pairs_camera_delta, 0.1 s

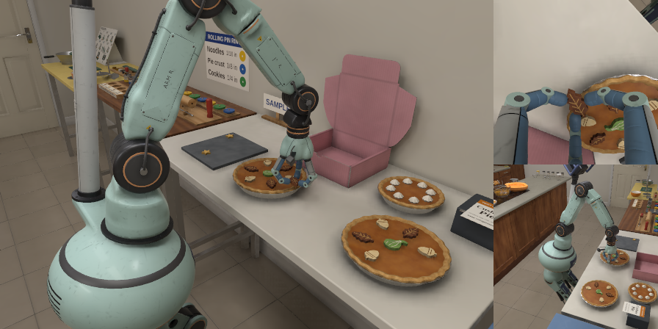R 139 52 1015, 1 89 46, -67 -34 66, 29, tips 0 -22 132, 20 11 132, -20 11 132. Base. Camera 564, -1 -89 -45

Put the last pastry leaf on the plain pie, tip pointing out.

position x=+36 y=+23 z=-46 rotation rx=-0.9 ry=+1.6 rz=+0.1 grip=-15 thumb thumb_x=+0 thumb_y=+1 thumb_z=-1 index index_x=-2 index_y=-1 index_z=-1 middle middle_x=+2 middle_y=-1 middle_z=-1
